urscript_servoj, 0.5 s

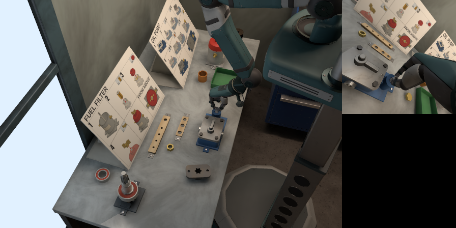R joints -8 94 122 -73 0, 325 53 89, 0 0 -100, 99 15 0, 3, tips 15 34 125, 16 58 126, 7 45 65. Torso joints 981. Camera -69 938 1207, 37 -52 -77, -83 -56 -2
servoj([-0.1421, 1.6381, 2.1373, -1.2827, -0.0060])
rq_move(248)
set_thumb([0.015, 0.034, 0.125])
set_index([0.016, 0.058, 0.126])
set_middle([0.007, 0.045, 0.065])
set_torso([0.981])

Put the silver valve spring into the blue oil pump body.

servoj([-0.1424, 1.6652, 2.1045, -1.2769, -0.0056])
rq_move(254)
set_thumb([0.016, 0.041, 0.123])
set_index([0.017, 0.049, 0.124])
